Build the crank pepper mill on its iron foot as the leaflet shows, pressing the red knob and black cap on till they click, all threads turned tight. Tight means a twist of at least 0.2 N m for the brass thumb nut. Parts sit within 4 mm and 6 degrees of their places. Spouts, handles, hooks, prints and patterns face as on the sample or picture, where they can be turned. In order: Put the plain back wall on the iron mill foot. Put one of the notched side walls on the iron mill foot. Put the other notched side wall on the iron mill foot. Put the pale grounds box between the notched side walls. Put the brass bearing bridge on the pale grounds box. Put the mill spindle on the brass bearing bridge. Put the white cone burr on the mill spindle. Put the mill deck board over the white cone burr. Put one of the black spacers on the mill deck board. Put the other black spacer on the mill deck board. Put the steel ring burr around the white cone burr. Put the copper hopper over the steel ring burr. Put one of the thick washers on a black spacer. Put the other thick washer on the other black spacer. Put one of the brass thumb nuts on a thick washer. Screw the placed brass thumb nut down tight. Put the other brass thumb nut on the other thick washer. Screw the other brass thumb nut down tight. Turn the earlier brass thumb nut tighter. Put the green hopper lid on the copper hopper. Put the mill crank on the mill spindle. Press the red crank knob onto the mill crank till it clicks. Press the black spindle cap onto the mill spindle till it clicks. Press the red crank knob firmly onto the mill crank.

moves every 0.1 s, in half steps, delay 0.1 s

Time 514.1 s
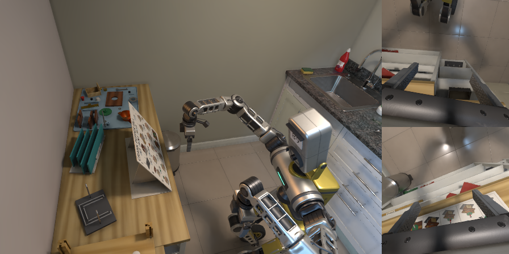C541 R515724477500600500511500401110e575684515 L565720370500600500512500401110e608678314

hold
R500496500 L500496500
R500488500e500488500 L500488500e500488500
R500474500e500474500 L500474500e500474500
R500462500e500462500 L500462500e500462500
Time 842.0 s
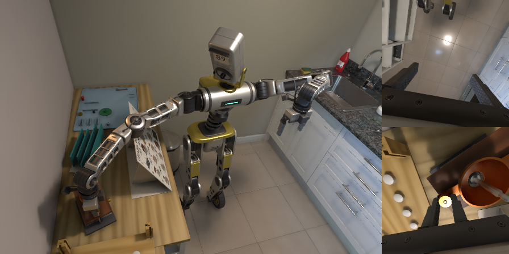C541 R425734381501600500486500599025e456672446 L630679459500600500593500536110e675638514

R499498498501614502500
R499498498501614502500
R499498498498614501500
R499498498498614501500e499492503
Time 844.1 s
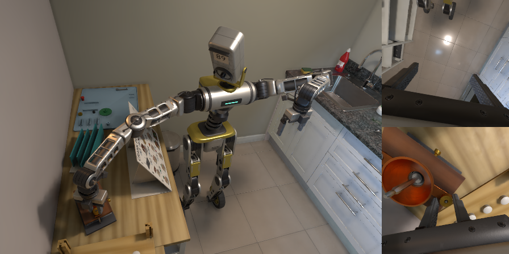C541 R424734381500600500599500485031e456672445 L630679459500600500593500536110e675638514

R502500499500474500500
R502500499500430500500
R500500500500400500500
R498500501500388500500
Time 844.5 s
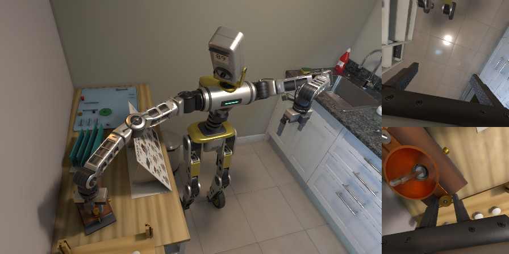C541 R425734381500600500598500518031e456672445 L630680459500600500593500536110e675638514

R498500501500386500500
R500500500500386500500
R500500500500388500500
R500500500500388500500
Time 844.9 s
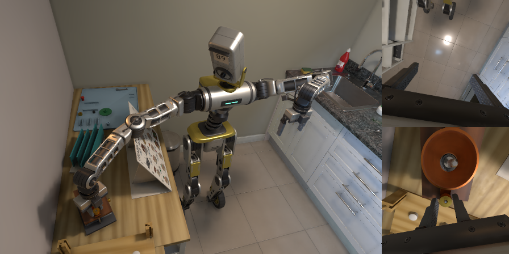C541 R424734381500600500553500584031e456672446 L630679459500600500593500536110e675638514

R500500500500386500500
R500500500500386500500
R500502500500388500500e500494500 Le498500501
R500502500500388500500
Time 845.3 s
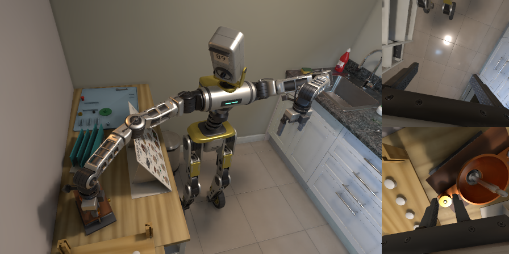C541 R424734381500600500474500597031e456673446 L630679459500600500593500536110e675638514

R499498498500386500500
R500498500500386500500
R500500500499386498500
R500500500499388498500
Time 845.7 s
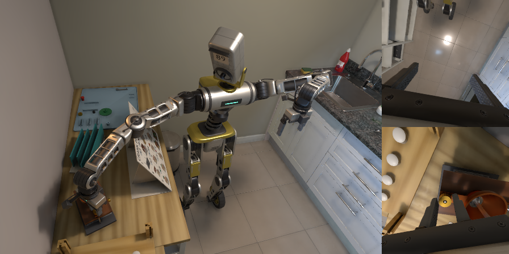C541 R424734381500600500411500546031e456672446 L630679459500600500593500536110e675638514

R500500500500388500500
R500500500500386500500
R500500500500386500500
R500500500500386500500
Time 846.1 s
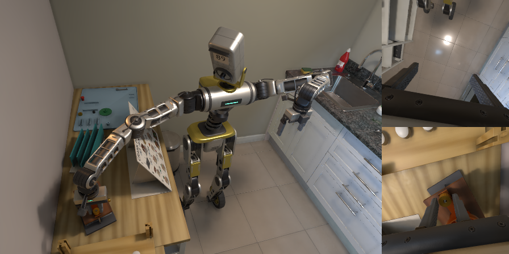C541 R424734381500600500406500466031e456673446 L630679459500600500593500536110e675638514

R500500500500388500500
R500500500500388500500
R500500500500386500500
R498502501500386500500
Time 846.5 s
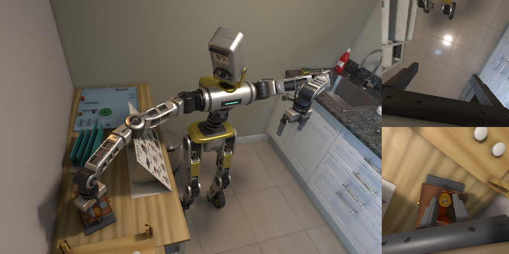C541 R424734381500600500462500408031e456673446 L630679459500600500593500536110e675638514

R500500500500388500500
R500500500500388500500
R500500500500386500500
R500500500500386500500e502494499 Le499500498
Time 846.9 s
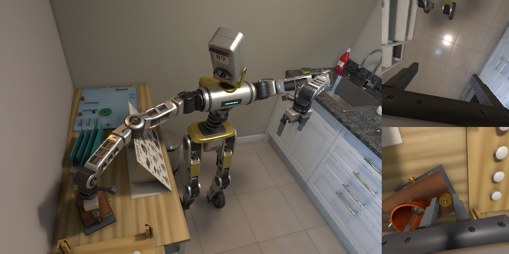C541 R424734381500600500542500409031e456673446 L630679459500600500593500536110e675638514

R500500500500412500500
R502498499500456500500
R500500500500488500500
hold
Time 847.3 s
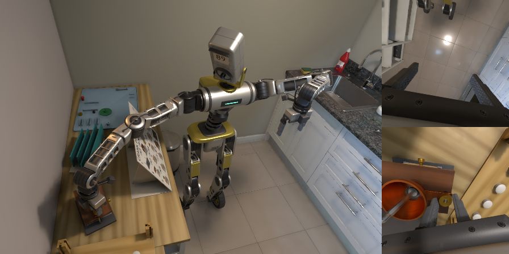C541 R424734381500600500581500441031e456673446 L630679459500600500593500536110e675638514

R500500500500500500491
R500500500
hold
hold
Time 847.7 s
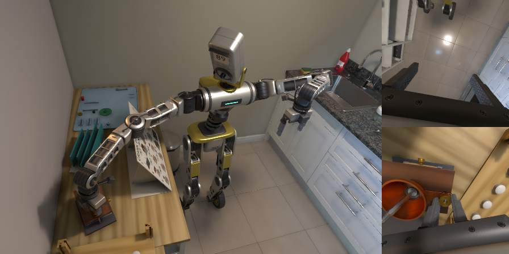C541 R425734381500600500581500442025e456673446 L630680459500600500593500536110e675638514

R498500501500526500500
R498500501500570500500
R498500501500602500500
R500500500500612500500
